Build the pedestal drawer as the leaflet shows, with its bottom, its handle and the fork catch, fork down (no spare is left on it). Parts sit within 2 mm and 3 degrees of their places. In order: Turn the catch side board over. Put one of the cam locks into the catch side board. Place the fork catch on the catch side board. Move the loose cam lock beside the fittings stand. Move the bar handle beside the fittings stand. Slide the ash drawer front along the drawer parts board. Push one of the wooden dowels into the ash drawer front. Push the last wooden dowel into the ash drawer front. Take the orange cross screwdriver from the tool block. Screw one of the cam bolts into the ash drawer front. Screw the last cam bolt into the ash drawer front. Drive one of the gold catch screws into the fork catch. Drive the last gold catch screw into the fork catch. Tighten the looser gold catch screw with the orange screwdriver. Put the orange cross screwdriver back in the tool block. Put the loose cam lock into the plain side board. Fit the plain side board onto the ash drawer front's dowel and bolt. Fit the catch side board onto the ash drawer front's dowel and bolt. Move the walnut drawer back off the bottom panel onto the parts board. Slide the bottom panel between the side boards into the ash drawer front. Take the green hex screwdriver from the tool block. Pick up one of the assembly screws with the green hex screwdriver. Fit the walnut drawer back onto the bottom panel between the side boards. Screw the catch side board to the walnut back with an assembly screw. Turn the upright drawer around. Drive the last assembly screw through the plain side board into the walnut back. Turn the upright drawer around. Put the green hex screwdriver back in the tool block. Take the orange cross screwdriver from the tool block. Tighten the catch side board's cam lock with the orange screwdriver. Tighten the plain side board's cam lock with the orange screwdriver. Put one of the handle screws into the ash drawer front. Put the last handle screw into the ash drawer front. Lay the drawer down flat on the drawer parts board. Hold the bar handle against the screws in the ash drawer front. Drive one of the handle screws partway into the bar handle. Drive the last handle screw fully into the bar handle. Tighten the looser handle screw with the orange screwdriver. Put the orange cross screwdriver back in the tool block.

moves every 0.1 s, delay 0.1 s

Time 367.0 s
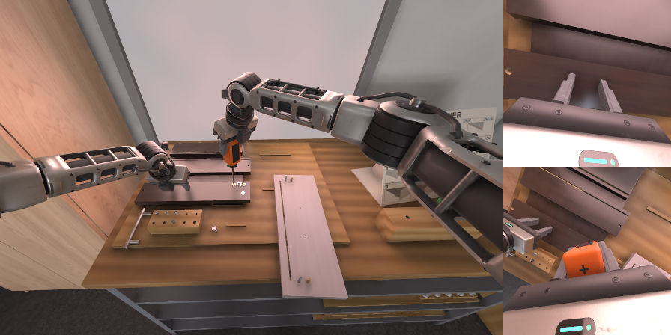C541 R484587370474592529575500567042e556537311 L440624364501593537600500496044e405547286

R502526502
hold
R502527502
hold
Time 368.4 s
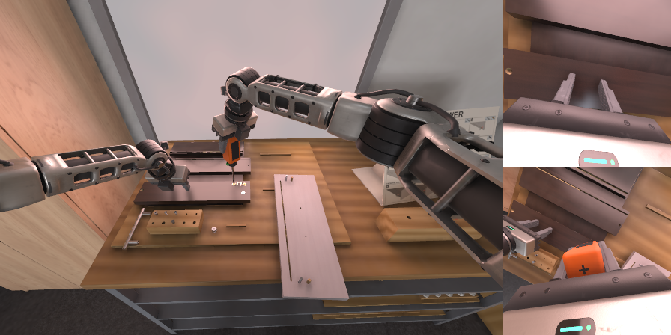C542 R484583370476593527576501565042e554534310 L440624362501594535600500496044e405546285

R499462500 L500475499
R499469499 L501473500
R500481500 L501483500
R500492500 L500493500
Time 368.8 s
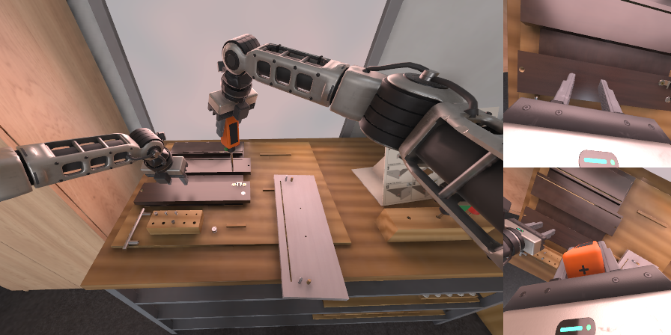C542 R484571370476593527576500565042e553529310 L440615362501594535600500497044e403543285

L500499500
hold
hold
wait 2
R501499499
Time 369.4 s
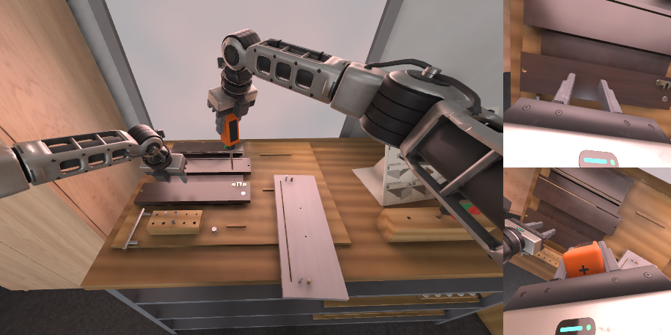C542 R484570370476593527576500565042e553528310 L440614362501594535600500497044e403542284

R501498498 L500502500
hold
R500499499
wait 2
B500500498
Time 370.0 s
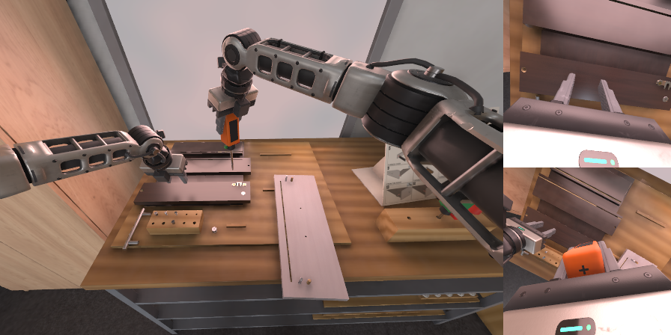C542 R484570369476593527576500565042e554527310 L440614362501594534600500497044e403542284

B500500490
B500500477
R502500500 L501500500 B500500461
L502500500 B500500448
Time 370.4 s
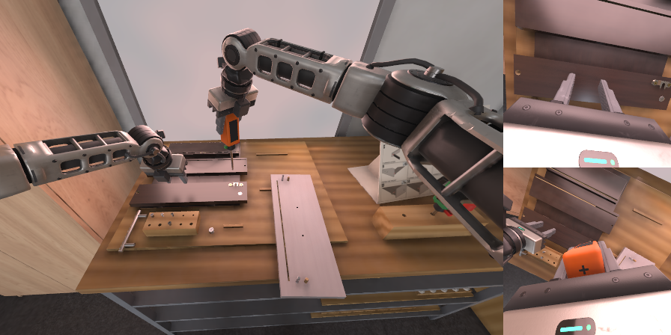C542 R484570369476593527576500565042e556528309 L440614362501594535600500497044e405542286

L502500500 B500500438
R501499499 L501500500 B500500433
B500500431
B500500433
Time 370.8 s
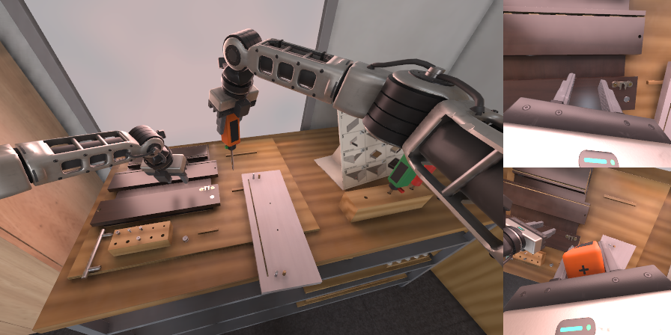C542 R485570369476593527576500565042e554528310 L440614362501594534600500497044e403542284

R500499500 B500500439
B500500448
R499499499 B500500461
B500500476
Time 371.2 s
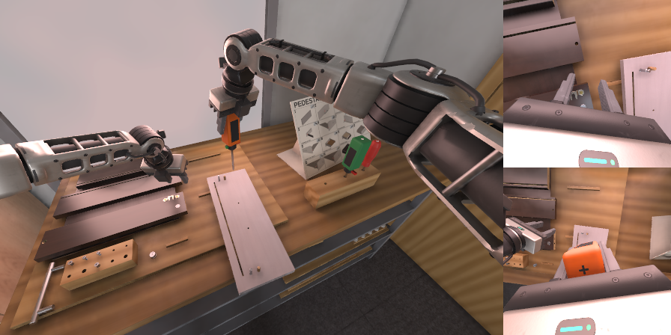C542 R485570369476593527576501565042e554528310 L440614362501594534600500497044e403542284

R498499499 L499500499
L498500499
R498499500
hold
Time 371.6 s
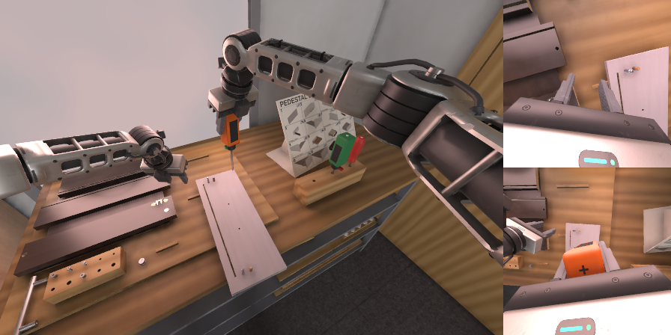C542 R484570369476593527576500565042e554528310 L440614362501594534600500497044e403542284

hold
hold
hold
R504499500500503500500
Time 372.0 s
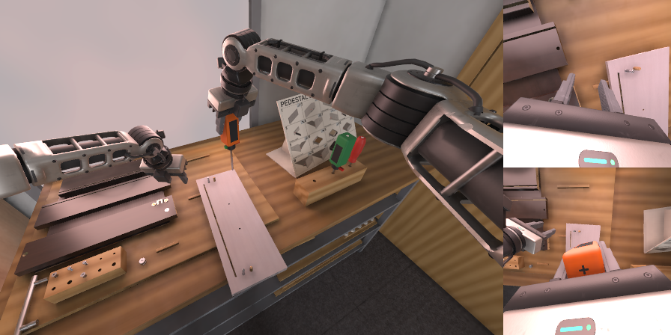C542 R484570369476593527576500565042e553528310 L440614362501594535600500497044e403542284

R510499500499506499500
R518499500499510499500
R524498500498514499500
R528498499498516499500
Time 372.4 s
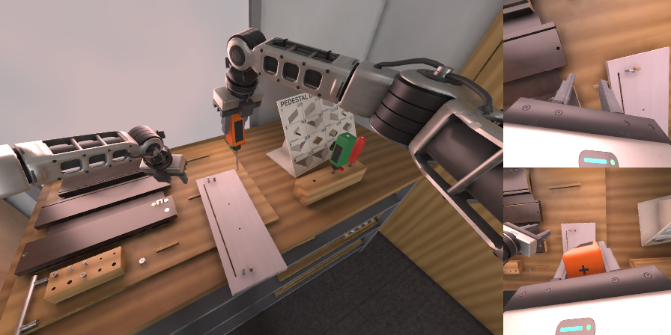C542 R490570370481594529583500555042e556527310 L440614362501594534600500497044e403542284

R528499499498517499500
R528499500498518499500
R528498500499518499500
R528498499499518499500e517495497
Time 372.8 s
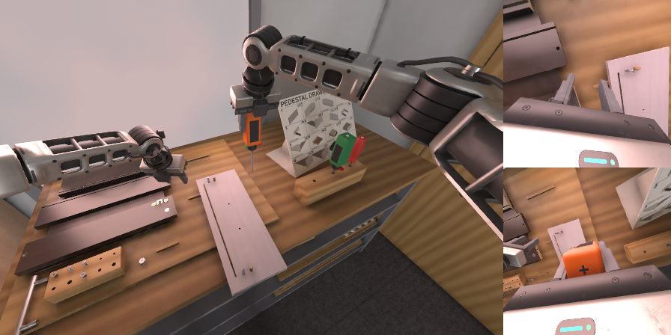C542 R504569369491595530596500528042e566527309 L440615362501594534600500497044e403542284

R529498499499518499500e516494497
R529499500499518499500
R528499500499518499500
R527498499500517499500
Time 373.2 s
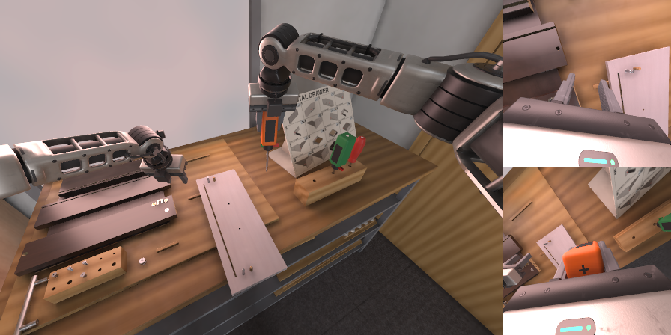C542 R516569369501595530600499500042e572525308 L440614362501594534600500497044e403542284

R526498499500517499500
R527499499500517499500
R526499499500517499500
R527498499501517499500
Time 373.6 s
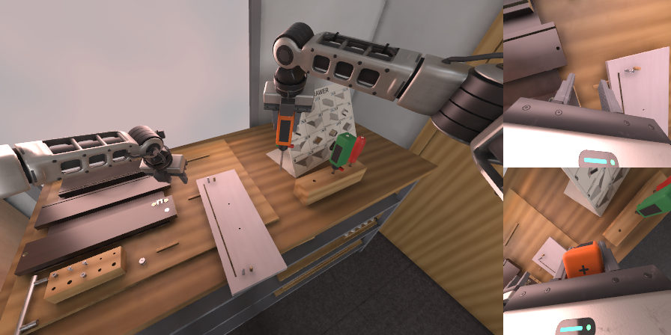C542 R527569369509595529597498477042e576525307 L440614362501594534600500497044e403542284

R526498499501517500500
R526498499501517500500e511496496
R527498499501518499500
R526498499501518499500
